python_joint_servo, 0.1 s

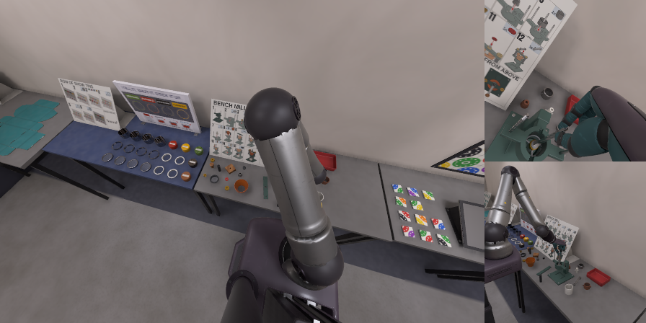R joints -45 46 -50 136 -29 -37 55, 451 0 1020, 9 -1 -100, 99 -9 9, 0, tips 15 38 125, 16 56 126, 7 45 63, -10 42 56, -22 41 51. Torso joints 846. Base. Camera 8 173 1716, 50 14 -85, 26 -97 0
arm.servo_j([-0.787, 0.801, -0.865, 2.374, -0.512, -0.644, 0.954])
arm.gripper.move(0.000)
arm.move_thumb(0.015, 0.038, 0.125)
arm.move_index(0.016, 0.056, 0.126)
arm.move_middle(0.007, 0.045, 0.063)
arm.move_ring(-0.010, 0.042, 0.056)
arm.move_little(-0.022, 0.041, 0.051)
torso.move(0.846)
base.move(0.000, 0.000, 0.000)

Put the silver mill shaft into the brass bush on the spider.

arm.servo_j([-0.787, 0.802, -0.865, 2.374, -0.511, -0.646, 0.954])
arm.gripper.move(0.004)
arm.move_thumb(0.015, 0.032, 0.124)
arm.move_index(0.015, 0.062, 0.126)
arm.move_middle(0.007, 0.045, 0.064)
arm.move_ring(-0.010, 0.042, 0.057)
arm.move_little(-0.022, 0.041, 0.052)
